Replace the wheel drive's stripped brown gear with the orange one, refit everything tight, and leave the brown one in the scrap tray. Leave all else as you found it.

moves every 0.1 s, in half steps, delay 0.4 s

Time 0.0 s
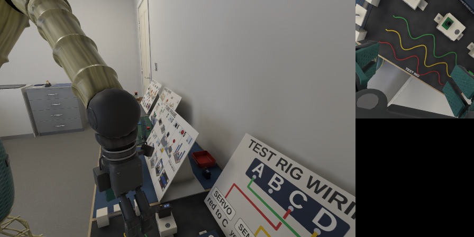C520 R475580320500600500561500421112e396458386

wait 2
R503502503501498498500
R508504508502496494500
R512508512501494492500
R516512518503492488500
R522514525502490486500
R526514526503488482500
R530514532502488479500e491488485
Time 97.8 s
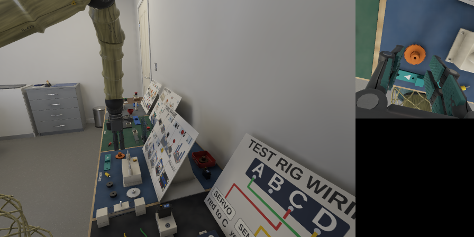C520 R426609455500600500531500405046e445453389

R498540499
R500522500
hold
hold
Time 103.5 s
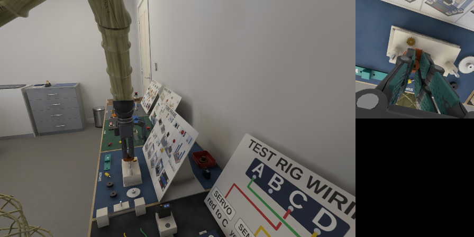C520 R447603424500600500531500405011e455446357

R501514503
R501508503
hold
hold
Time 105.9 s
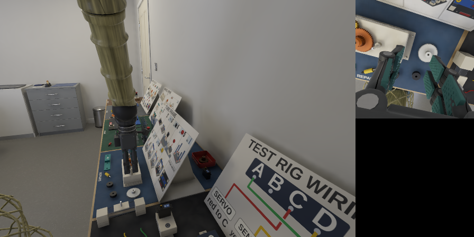C520 R457601396500600501531501405046e458443328

R498500499
hold
R499500502
hold
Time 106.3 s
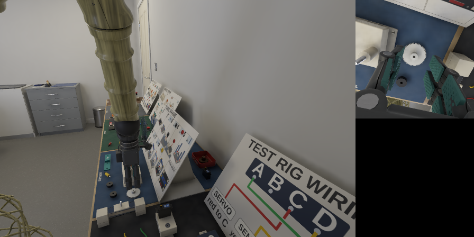C520 R460612386500600500531500405046e461449327

hold
R499500502
hold
hold
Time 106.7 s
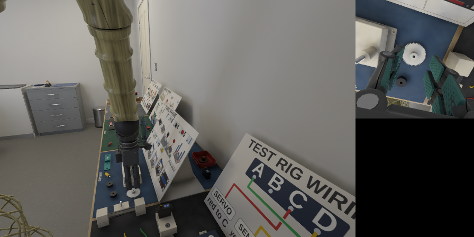C520 R460612386500600500531500405046e461449328

hold
hold
R499520502500500500484
R499540502e516530524
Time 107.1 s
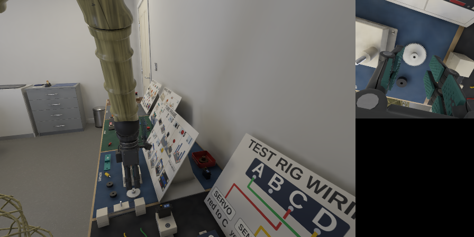C520 R460612387500600500531500405046e461449328

R499548502
R497540501
R498522499
R500506500
hold
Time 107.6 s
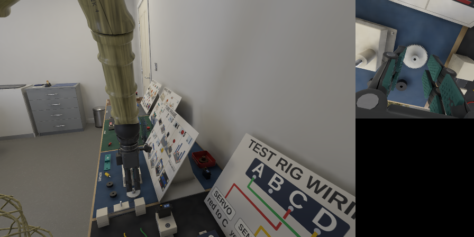C520 R460616387500600500531500405031e463452331

R498500499500500500476
hold
hold
R499498502
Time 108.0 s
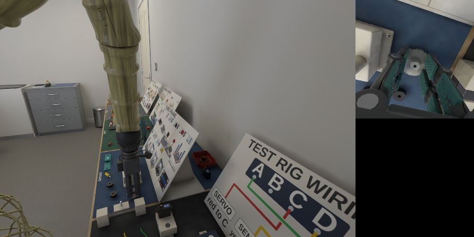C520 R460622387500600500531500405030e464455335

hold
hold
hold
hold
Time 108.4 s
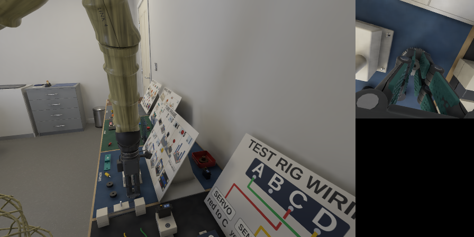C520 R460622387500600500531500405010e464455335

hold
R499500497
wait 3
R500480500
R499458502e488474471
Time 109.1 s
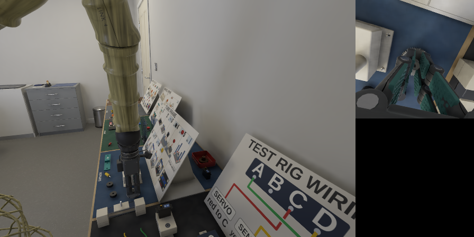C520 R460622386500600500531500405010e464455335

R496436505e481462457
R494424510e475454457
R490420528e473456471
R483422547e474460489
